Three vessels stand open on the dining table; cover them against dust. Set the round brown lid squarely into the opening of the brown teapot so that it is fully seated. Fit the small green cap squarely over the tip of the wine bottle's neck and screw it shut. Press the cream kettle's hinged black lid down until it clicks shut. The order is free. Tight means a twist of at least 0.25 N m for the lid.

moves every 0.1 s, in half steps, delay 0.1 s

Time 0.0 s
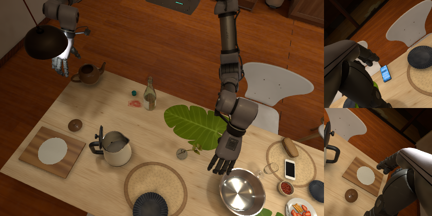C560 R408702420500600500463500407096t515488623i526605624m505606625r484606622l460602603e399674519 L567702315500600500537500593096t515512623i526395624m505394625r484394622l460398603e591689409

hold
B497498505
B488492519
B477483537
B467476552
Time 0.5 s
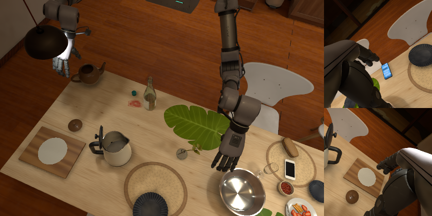C560 R411702419500600500468500405096t515488623i526605624m505606625r484606622l460602603e396674518 L576701323500600500532500595096t515512623i526395624m505394625r484394622l460398603e594689418

B462472561
B461470564
B463472560
B470478548
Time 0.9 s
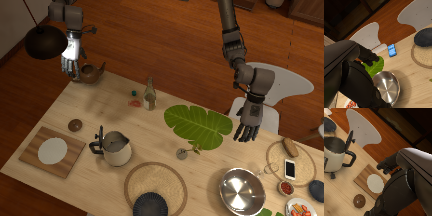C560 R420702420500600500486500401096t515488623i526605624m505606625r484606622l460602603e388674514 L599702356500600500514500599096t515512623i526395624m505394625r484394622l460398603e601689452

B480485533
B491494515
hold
hold
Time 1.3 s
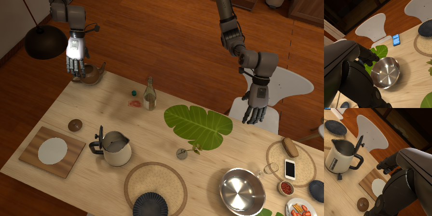C560 R423702420500600500492500400096t515488623i526605624m505606625r484606622l460602603e385674512 L606702367500600500508500600096t515512623i526395624m505394625r484394622l460398603e602689464

hold
hold
hold
hold
R500502500 L500502500
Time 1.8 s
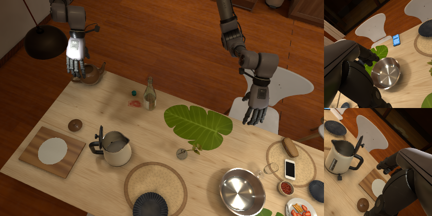C560 R423702419500600500492500400096t515488623i526605624m505606625r484606622l460602603e385674512 L606702367500600500508500600096t515512623i526395624m505394625r484394622l460398603e602689463

R500508500e500508500 L500508500e500508500
R500516500e500516500 L500516500e500518500
R500524500e500526500 L500526500e500526500
R500532500e500532500 L500532500e500534500
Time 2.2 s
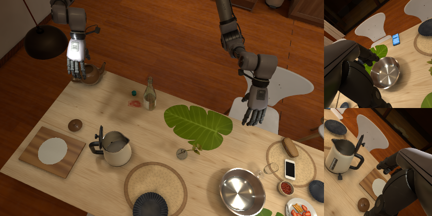C560 R423705420500600500492500400096t515488623i526605624m505606625r484606622l460602603e385677512 L606705367500600500508500600096t515512623i526395624m505394625r484394622l460398603e601692463

R500542500e500542500 L500542500e500540500
R500548500e502544501 L500548500e499544502
R500552500e502546504 L500550500e500544504
R500548500e502544501 L500548500e501544503
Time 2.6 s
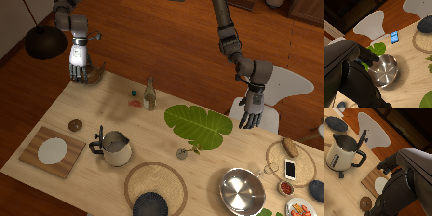C560 R423716419500600500492500400096t515488623i526605624m505606625r484606622l460602603e386687513 L606715367500600500508500600096t515512623i526395624m505394625r484394622l460398603e601702464

R500544500e500542500 L500544500e499542502
R500538500e500538500 L500538500e500540500
R500540500e500540500 L500538500e500540500
R500540500e500540500 L500540500e500540500
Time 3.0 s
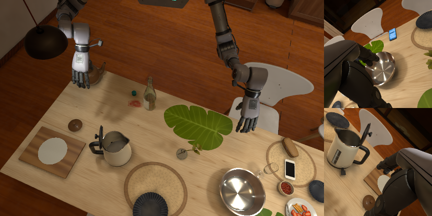C560 R423726419500600500492500400096t515488623i526605624m505606625r484606622l460602603e386696513 L606726367500600500508500600096t515512623i526395624m505394625r484394622l460398603e601711464

R500540500e500540500 L500542500e500542500
R500538500e498538499 L500538500e500540500
R500540500e500540500 L500540500e500540500
R500540500e500540500 L500540500e500540500
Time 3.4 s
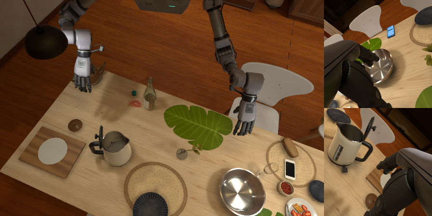C560 R423735419500600500492500400096t515488623i526605624m505606625r484606622l460602603e386705513 L606735367500600500508500600096t515512623i526395624m505394625r484394622l460398603e601719464

R500540500e500540500 L500540500e500542500
R500540500e500540500 L500540500e500540500
R500540500e500540500 L500540500e500540500
R502538501e498540499 L500538500e500540500
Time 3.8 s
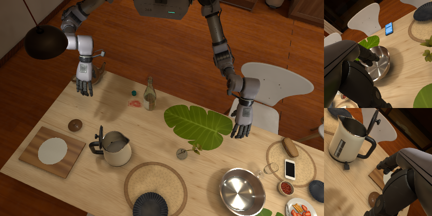C560 R423743419500600500492500400096t515488623i526605624m505606625r484606622l460602603e386714513 L606743367500600500508500600096t515512623i526395624m505394625r484394622l460398603e601728464

R500538500e498540499 L500538500e500540500
R500542500e500542500 L500542500e500542500
R500542500e500542500 L500542500e500542500
R500540500e500540500 L500540500e500540500
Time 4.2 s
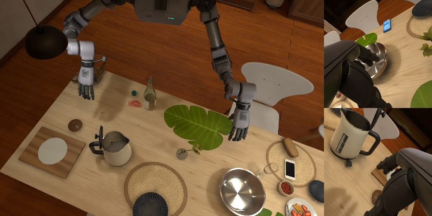C560 R423752420500600500492500400096t515488623i526605624m505606625r484606622l460602603e386722513 L606752367500600500508500600096t515512623i526395624m505394625r484394622l460398603e601737464

R500542500e500540500 L500540500e500540500
R500540500e500540500 L500540500e500540500
R500538500e498540499 L500540500e500540500
R500540500e500540500 L500540500e500542500
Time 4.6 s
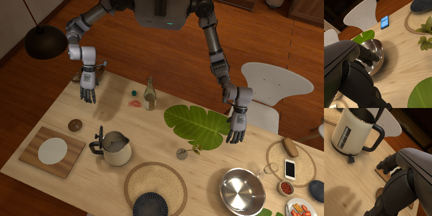C560 R423760420500600500492500400096t515488623i526605624m505606625r484606622l460602603e386731513 L606760367500600500508500600096t515512623i526395624m505394625r484394622l460398603e601746464

R500540500e500542500 L500540500e500542500
R500536500e498538499 L500536500e501540498
R500528500e496534495 L500528500e502536497
R500520500e497526498 L500520500e501528498
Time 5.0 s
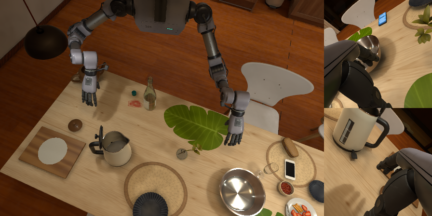C560 R423768420500600500492500400096t515488623i526605624m505606625r484606622l460602603e385740512 L606768367500600500508500600096t515512623i526395624m505394625r484394622l460398603e601755463

R500510500 L500510500
hold
hold
hold
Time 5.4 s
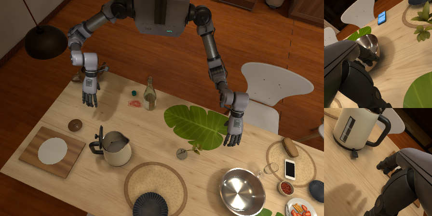C560 R423769420500600500492500400096t515488623i526605624m505606625r484606622l460602603e385741512 L606769367500600500508500600096t515512623i526395624m505394625r484394622l460398603e602756463

hold
R489504488507506485500t500502501i500499501m500498500r500498500l500499501
R477506473514514466500t500505501i500495501m500495500r500495500l501496502
R464498456518524445500t500508501i499492501m500492500r501492500l501494503
R461490446519528434500t500509501i499492500m500490500r501491500l501493503
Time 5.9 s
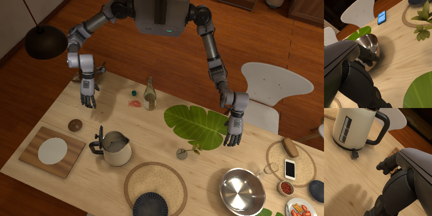C560 R419769415524597508483512402091t515493624i525597627m505601625r484601622l461598605e385741509 L606769367500600500508500600096t515512623i526395624m505394625r484394622l460398603e601756463

R459478441516532427500t500510500i500495498m500489500r501490500l501494503
R460466437511534419500t500510500i500497498m500489500r501490500l501494503
R458456435505534421500t500511500i500496499m500489500r501489500l502493502
R455452436502536418500t500511500i499493500m500490500r501489500l502491502
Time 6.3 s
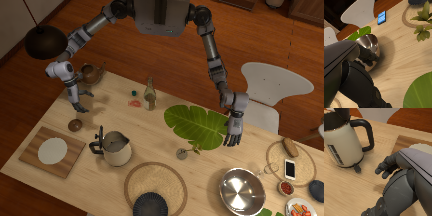C560 R412761401575566503474534409068t515506625i525591625m505587625r486588622l463589609e388742499 L606769367500600500508500600096t515512623i526395624m505394625r484394622l460398603e601756463

R456450439501536420500t500511500i499490500m500490500r501489500l502491501
R453450439499536419500t500503500i499489500m500495500r500495500l501495500
R455454441498534421500t500502500i500495500m500496500r500496500l501497500
R459458441499532419500t500502500i500495500l501497500
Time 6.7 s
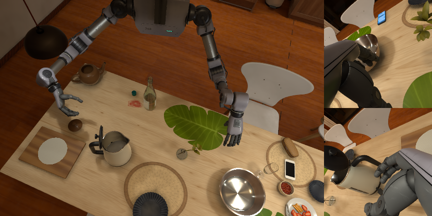C560 R404749389597519483476547415050t515514625i523580625m505578625r486578622l465581610e393744491 L606769367500600500508500600096t515512623i526395624m505394625r484394622l460398603e601756463

R465462440500530417500t500503500i500498500l501496500
R471466441501528416500t500513498i499493499m500496499
R480472442504524415500t500501500i500499500m500499500l500500499
R486476439505522413500l500500499
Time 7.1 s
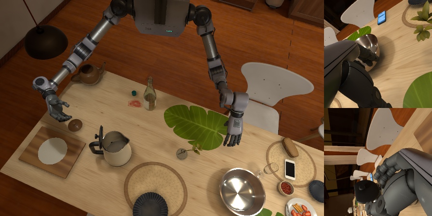C560 R396738375584460463492558419038t515522624i523575625m505575625r487576622l466577610e402748481 L606769367500600500508500600096t515512623i526395624m505394625r484394622l460398603e601756463

R494476439508518413500
R499476438511514412500m500501500
R500476441510510417500l500500501
R497478446511506419500
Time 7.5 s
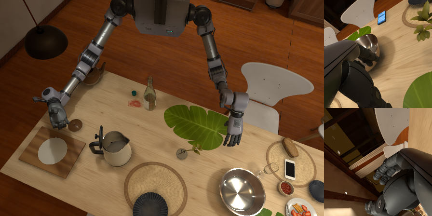C560 R392732362540422452521559422044t515517625i523576625m505576625r487576622l466577609e413751472 L606769367500600500508500600096t515512623i526395624m505394625r484394622l460398603e601756463

R496484457509504437500
R497490472506504457500
R499494487503502476500
R502498497
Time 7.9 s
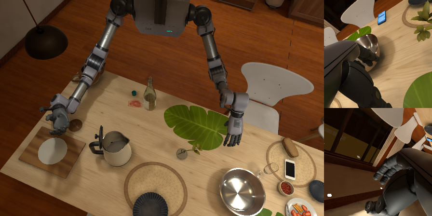C560 R390728353503415447542549424044t515517625i523576625m505576625r487576622l466577610e419752469 L606769367500600500508500600096t515512623i526395624m505394625r484394622l460398603e601756463

hold
hold
R496496491504500486500
R491494480506502468500
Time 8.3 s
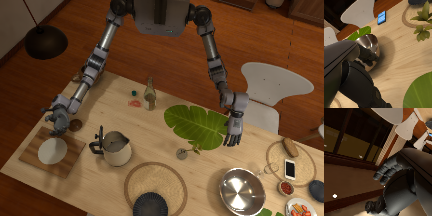C560 R389728352499416446544548425044t515517625i523576625m505576625r487576622l466577610e419752469 L606769367500600500508500600096t515512623i526395624m505394625r484394622l460398603e601756463

R489492469508502450500
R484494462510502435500
R480500461511502427500
R477506462512502422500
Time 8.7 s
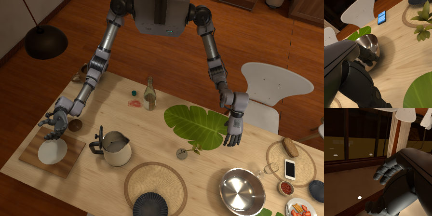C560 R383728344457432440563525427044t515517625i523576625m505576625r487576622l466577610e425752464 L606769367500600500508500600096t515512623i526395624m505394625r484394622l460398603e601756463

R478512464512500425500
R479516466514500426500
R483522468515500424500
R486528470515500424500
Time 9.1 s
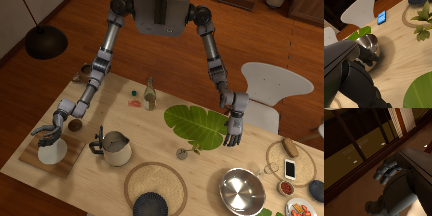C560 R378733337432466436569498428044t515517625i523576625m505576625r487576622l466577610e429749459 L606769367500600500508500600096t515512623i526395624m505394625r484394622l460398603e601756463

R491532473515500424500
R497536475515500424500
R505538477516500427500
R510540480518500426500
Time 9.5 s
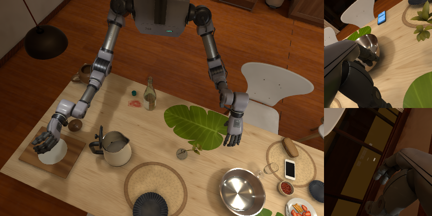C560 R377742331426515435559469426044t515517625i523576625m505576625r487576622l466577610e431745454 L606769367500600500508500600096t515512623i526395624m505394625r484394622l460398603e601756463

R518538483520498427500
R526536486520498427500
R534532491523498427500
R539530494524496428500
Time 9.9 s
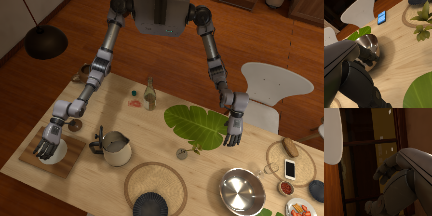C560 R384752328448560440538453420044t515517625i523576625m505576625r487576622l466577610e430739450 L606769367500600500508500600096t515512623i526395624m505394625r484394622l460398603e601756463

R546524498524496428500
R552518504526496429500
R560508510528494430500
R564500515531492429500
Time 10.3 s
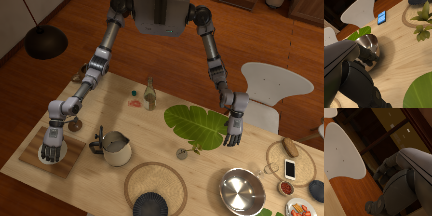C560 R399758330497590456513456411044t515517625i523576625m505576625r487576622l466577610e429732447 L606769367500600500508500600096t515512623i526395624m505394625r484394622l460398603e601756463

R567488521534490432500
R567478528534488432500
R566466535535486434500
R566456542536484435500
